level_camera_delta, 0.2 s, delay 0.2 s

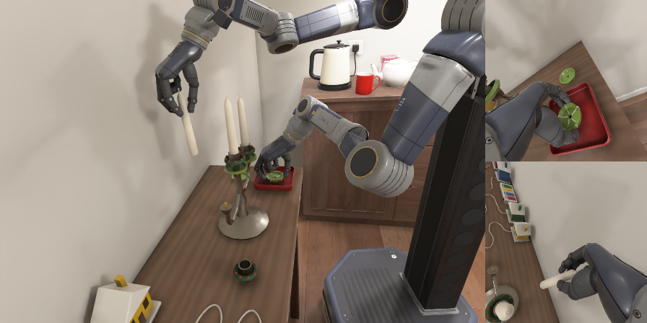R -153 185 613, 0 100 0, -89 0 -45, 11, tips 15 32 125, 24 58 125, 6 58 126, -10 41 61, -21 40 55. L 50 480 781, 0 100 -1, 100 0 -6, 53, tips 15 -12 124, 24 -79 125, 6 -80 126, -10 -43 56, -22 -41 51. Base. Camera 1288, -5 48 88, 99 11 0

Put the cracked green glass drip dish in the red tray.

R500500500500500500489t500504499i499498500m500497499r500500500l500500500 L500506500500500500518t500508500i499489500m500490500r500503504l500501503 B500500500
